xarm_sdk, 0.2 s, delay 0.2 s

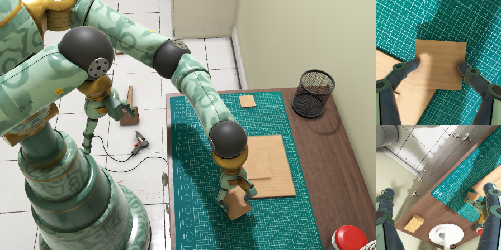R 356 33 266, 0 0 -100, 0 100 0, 83, tips 0 -50 96, 0 49 97. L 549 158 49, 32 -11 -94, -33 -94 0, 38, tips 0 25 96, 0 -24 97. Camera 678 -136 763, -38 43 -82, 75 66 0
right.set_servo_cartesian([356.5, 32.7, 265.8, -179.9, -0.1, -179.9])
right.set_gripper_position(850)
right.move_thumb(0.0, -49.5, 96.4)
right.move_index(0.0, 49.0, 96.9)
left.set_servo_cartesian([548.6, 157.7, 49.2, 180.0, -19.8, -19.5])
left.set_gripper_position(391)
left.move_thumb(0.0, 25.0, 96.2)
left.move_index(0.0, -24.2, 96.5)

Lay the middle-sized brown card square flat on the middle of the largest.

right.set_servo_cartesian([356.4, 33.1, 265.7, -179.9, 0.0, -179.9])
left.set_servo_cartesian([523.3, 248.6, 47.9, 179.8, -19.8, -34.2])
left.set_gripper_position(238)
left.move_thumb(0.0, 20.8, 95.4)
left.move_index(0.0, -18.3, 95.4)
